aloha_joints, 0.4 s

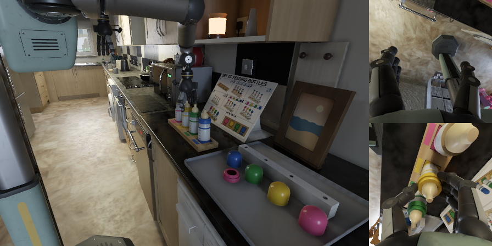R joints 90 13 -109 73 -71 6 137, 590 -72 1044, 0 0 -100, 97 25 0, 48, tips 0 -34 145, 23 22 146, 0 31 146, -23 23 146. L joints 157 61 -135 136 -83 31 -116, 363 320 1299, 0 1 -100, 0 -100 -1, 126, tips 0 76 145, 23 -74 147, 0 -74 147, -23 -74 147. Torso joints 936. Base. Camera -18 -794 1331, 59 72 -37, 77 -63 0
[2.747, 1.071, -2.359, 2.373, -1.446, 0.543, -2.019, 1.00, 0.000, 0.076, 0.145, 0.023, -0.074, 0.147, 0.000, -0.074, 0.147, -0.023, -0.074, 0.147, 1.571, 0.223, -1.907, 1.267, -1.244, 0.099, 2.382, 0.38, 0.000, -0.034, 0.145, 0.023, 0.022, 0.146, 0.000, 0.031, 0.146, -0.023, 0.023, 0.146, 0.936, 0.000, 0.000, 0.000]

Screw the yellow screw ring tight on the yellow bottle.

[2.762, 1.067, -2.349, 2.368, -1.459, 0.565, -2.024, 1.00, 0.000, 0.076, 0.145, 0.023, -0.074, 0.147, 0.000, -0.074, 0.147, -0.023, -0.074, 0.147, 1.583, 0.232, -1.897, 1.286, -1.261, 0.103, 2.400, 0.39, 0.000, -0.035, 0.145, 0.023, 0.023, 0.146, 0.000, 0.032, 0.146, -0.023, 0.024, 0.146, 0.929, 0.000, 0.000, 0.000]
